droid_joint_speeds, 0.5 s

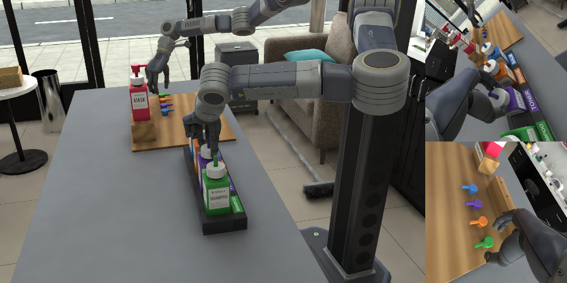R joints 68 63 -70 37 96 -74 -85, 495 -525 57, 0 0 -100, 74 68 0, 53, tips 15 13 124, 24 81 125, 6 81 125, -10 40 66, -22 39 59. L joints 56 77 -94 83 111 -67 -67, 478 188 146, 0 0 -100, -6 100 0, 33, tips 19 -22 124, 24 -71 126, 5 -69 125, -10 -43 56, -22 -42 51. Torso joints 647. Base. Camera 683 1043 627, -22 -86 -46, -96 26 -3

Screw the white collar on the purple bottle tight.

[0.00, 0.00, 0.00, 0.01, 0.00, 0.00, 0.00, 0.45, 0.000, 0.000, 0.000, 0.000, 0.000, 0.000, 0.000, 0.000, 0.000, 0.000, 0.000, 0.000, 0.000, 0.000, 0.000, -0.22, 0.01, 0.06, -0.29, 0.13, -0.39, -0.57, 0.82, -0.009, -0.002, -0.001, 0.000, 0.000, 0.000, 0.000, -0.002, -0.001, 0.000, 0.000, 0.000, 0.000, 0.000, 0.000, -0.001, 0.000, 0.000, 0.000]
